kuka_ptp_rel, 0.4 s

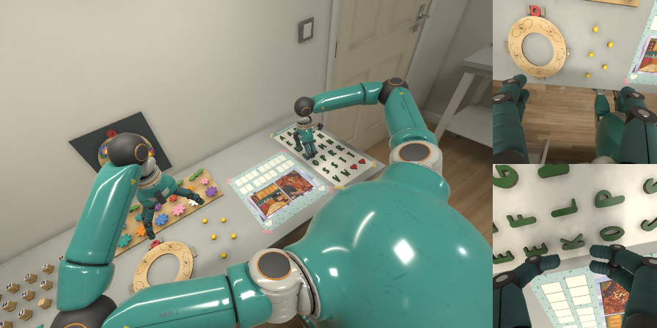R joints 107 77 -71 112 -85 88 73, 488 -231 25, -1 -1 -100, -97 22 1, 36, tips 0 -27 129, 12 26 131, -12 26 131. L joints 106 101 -37 114 -60 115 -39, 385 339 235, 0 -1 -100, 0 -100 1, 126, tips 0 75 145, 12 -74 147, -12 -74 147. Torso joints 342. Base. Camera -43 298 717, 66 -30 -69, -55 -82 -17

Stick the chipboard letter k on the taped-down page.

R: PTP_REL {A1 -1.78, A2 0.12, A3 -0.54, A4 1.44, A5 -1.59, A6 -1.68, A7 0.90}
R: GRIP(36.1)
